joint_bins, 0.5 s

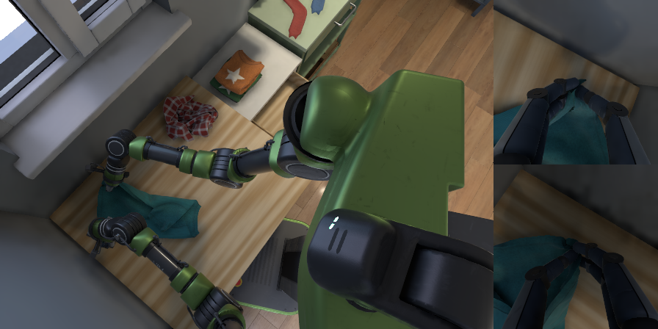R joints 2 21 71 46 -80 62, 689 -153 833, 48 9 -87, 20 -98 0, 0, tips 0 -5 145, 12 4 147, -12 4 147. L joints -28 14 79 -44 -49 -149, 639 54 838, 33 30 -90, 94 -14 30, 0, tips 0 6 145, 12 -4 146, -12 -5 147. Torso joints 646. Base. Camera 180 4 1918, 3 -28 -96, -98 -20 3

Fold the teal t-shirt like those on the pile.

127 131 118 130 138 124 0 128 128 128 128 128 128 128 128 128 128 132 115 118 134 135 0 128 128 128 128 128 128 128 128 128 128 128 128 128
